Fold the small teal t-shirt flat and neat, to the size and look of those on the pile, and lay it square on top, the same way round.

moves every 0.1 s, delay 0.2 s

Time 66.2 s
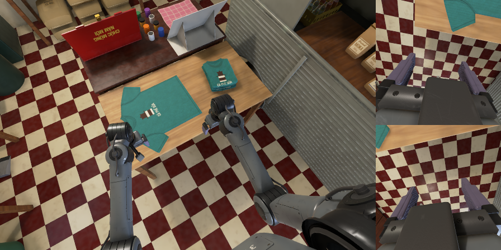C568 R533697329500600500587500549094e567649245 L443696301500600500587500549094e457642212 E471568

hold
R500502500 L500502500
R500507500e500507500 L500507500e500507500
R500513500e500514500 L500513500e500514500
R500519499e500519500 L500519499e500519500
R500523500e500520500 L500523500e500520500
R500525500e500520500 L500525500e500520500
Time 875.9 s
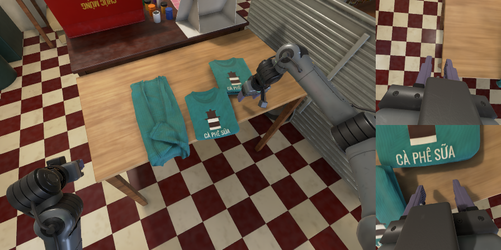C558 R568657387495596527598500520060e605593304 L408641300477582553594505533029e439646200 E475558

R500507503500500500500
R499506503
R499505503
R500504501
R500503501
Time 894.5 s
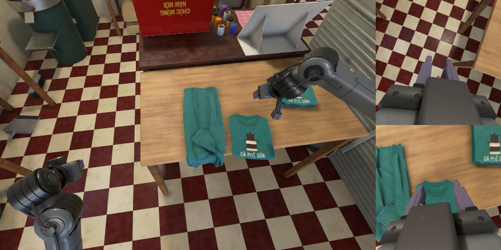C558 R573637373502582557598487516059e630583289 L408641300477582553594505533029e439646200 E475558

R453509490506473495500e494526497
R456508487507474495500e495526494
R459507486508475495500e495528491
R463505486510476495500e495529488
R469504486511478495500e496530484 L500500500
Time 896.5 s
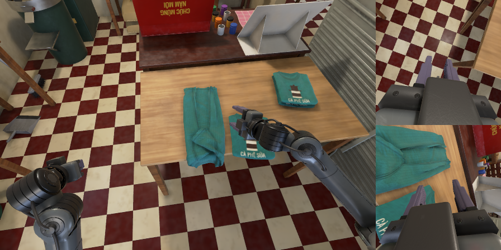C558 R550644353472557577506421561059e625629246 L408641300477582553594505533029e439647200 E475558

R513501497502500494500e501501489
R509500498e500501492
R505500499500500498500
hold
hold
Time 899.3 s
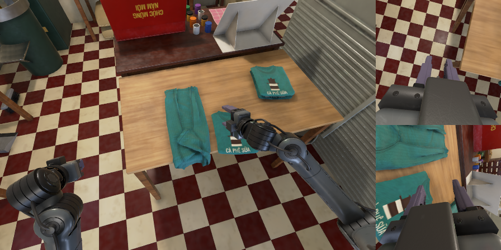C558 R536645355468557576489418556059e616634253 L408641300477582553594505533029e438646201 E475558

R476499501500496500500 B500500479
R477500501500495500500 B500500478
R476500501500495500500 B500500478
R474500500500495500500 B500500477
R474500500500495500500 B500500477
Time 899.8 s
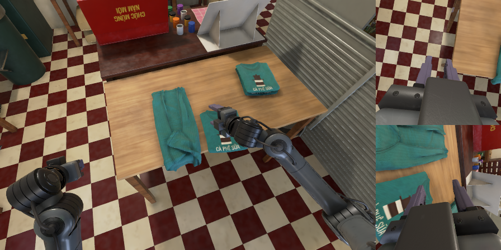C558 R523645355461556573485418555059e609636259 L408641300477582553594505533029e439646201 E475558

R474500500500496500500 B501500477
R474500499500496500500 B501500476
R473500499500495500500 B500500476
R474500498500495500500 B500500476
R474500497500495500500 B500500476
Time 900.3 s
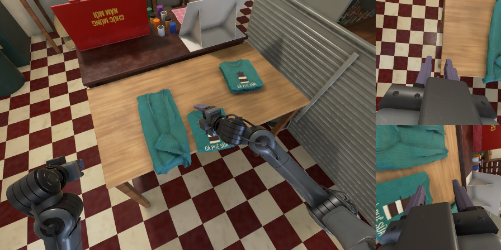C558 R508645355455556569480418554059e601638265 L408641300477582553594505533029e439646201 E475558

R473500497500495500500 B500500476
R474500497500495500500 B500500476
R474500496500495500500 B500500476
R474500495500495500500 B500500476
R475500495500495500500 B500500477
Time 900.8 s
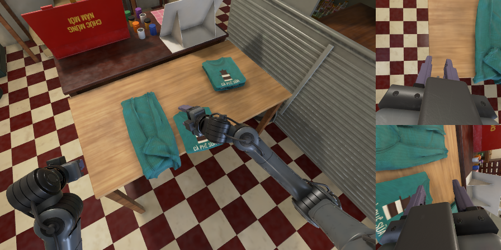C558 R494645354449556565475418552059e592639270 L408641300477582553594505533029e439646201 E475558

R475500495500496500500e483502503 B500500477
R476500494500496500500 B500500478
R476500494500495500500 B500500478
R478499494500495500500 B500500479
R479499494500496500500 B500500479
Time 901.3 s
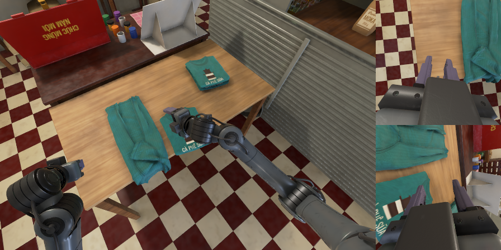C558 R480645351443557560470418549059e583639273 L408641300477582553594505533029e439646201 E475558

R479500494500496500500 B500500480
R479500494500496500500 B500500481
R481500494500497500500 B500500482
R482500494500497500500 B500500483
R483500494500497500500 B500500484
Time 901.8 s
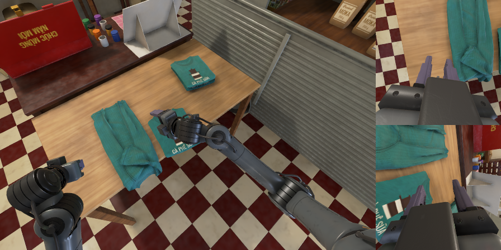C558 R468645347439557555466418546059e576639275 L408641300477582553594505533029e439646201 E475558

R484500494500497500500 B500500485
R485500494500497500500 B500500486
R487500494500497500500 B500500487
R488500495500497500500 B500500488
R489500495 B500500489
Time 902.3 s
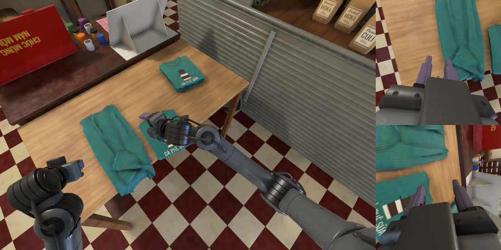C558 R459645344436557552464418544059e570638277 L408641300477582553594505533029e439646201 E475558

R490500496500498500500 B500500490
R492500497 B500500491
R493500497500499501500 B500500493
R495500497 B500500494
R496500497500499500500 B500500496
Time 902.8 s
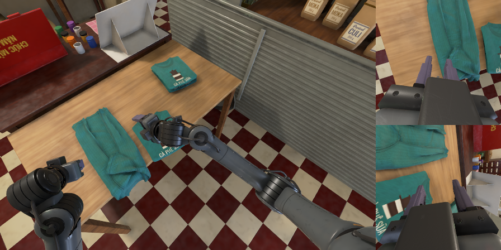C558 R453645342434556549462418543059e567637278 L408641300477582553594505533029e439646200 E475558

R497500498 B500500497
R497500499
hold
R500500500
hold
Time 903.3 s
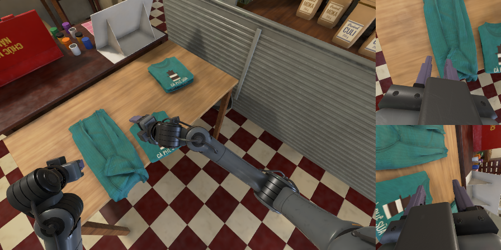C558 R451645341433556549462418543059e566637278 L408641300477582553594505533029e439647200 E475558

hold
hold
E512502
E538506
E570510
E593512
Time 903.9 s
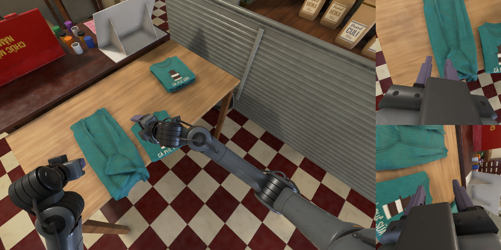C558 R457645343436556552464418545059e568637275 L412641305480582554596505528029e437646204 E478558

E597513
E579510
hold
hold
hold
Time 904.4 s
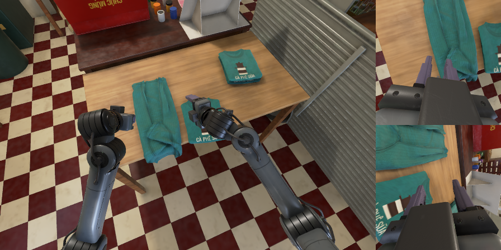C562 R509644353464556575487418556059e580636243 L452640337505582557599505484029e431645235 E503562

hold
hold
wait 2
R499500498 L500501497501501501500
R498500495501500500503 L501501494502501502500
R497501491502500500500 L501502491503502502500
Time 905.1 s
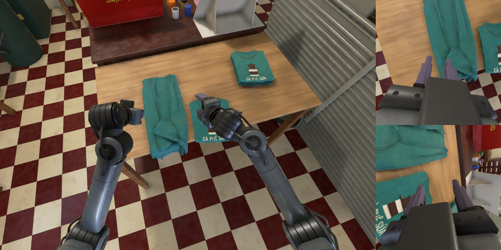C562 R512644352466556576488418556059e580636241 L454640338506582558598506481029e431646236 E505562

R497502489502500501500 L500504489503503503504
R496502487502500501500 L502504487504504504500
R495502485503500501500 L502504485506504505507
R494502483504500501500 L502506482507505506500
R494503481504500500503 L502507480507506507510
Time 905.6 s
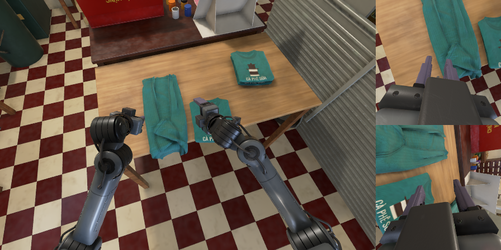C562 R510645346466552578489415552062e584638236 L455641332504577564596514476029e423647228 E505562

R493505479504500501500 L503507479508506507500
R493505479505500501500 L504507479509506507503
R494505482505500501500 L505507482507506507500
R495504486504500501500 L506504486506506506500
R496503488503500501503 L507504489506505505504e453457535
